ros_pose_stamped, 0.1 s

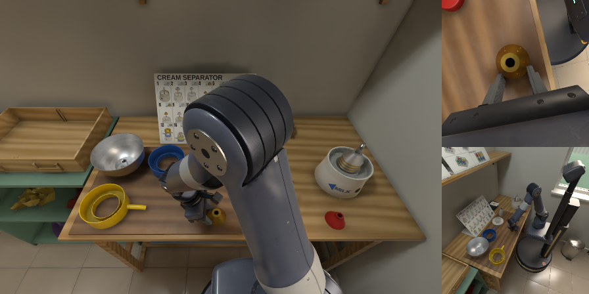R 306 196 29, 0 -32 -95, -100 0 0, 44. Base. Head 0 48. Camera 19 155 680, 67 0 -74, 0 -100 0
pose: {position: {x: 0.3056, y: 0.1964, z: 0.0290}, orientation: {x: 0.697, y: -0.698, z: 0.115, w: 0.118}}
gripper: {position: 0.0437}
base: {forward: 0.0000, left: 0.0000, turn_left: 0.000}
head: {pan: 0.003, tilt: 0.837}

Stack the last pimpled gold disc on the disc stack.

pose: {position: {x: 0.2943, y: 0.1570, z: 0.0295}, orientation: {x: 0.697, y: -0.698, z: 0.116, w: 0.119}}
head: {pan: 0.004, tilt: 0.837}
